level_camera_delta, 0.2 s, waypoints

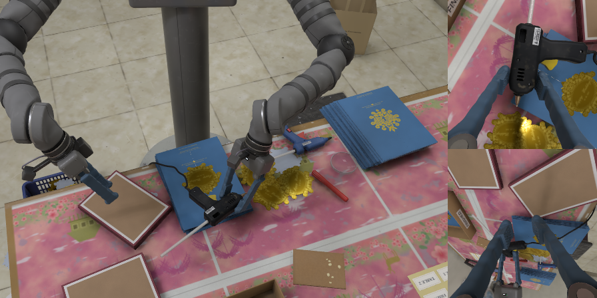R -262 925 603, 43 90 -5, -46 27 85, 32. L 39 1005 632, -30 90 -32, -66 5 75, 42. Camera 1109, 1 78 62, 100 -1 0

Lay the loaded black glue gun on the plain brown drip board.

R492497503500500501500 L604506455502468501490
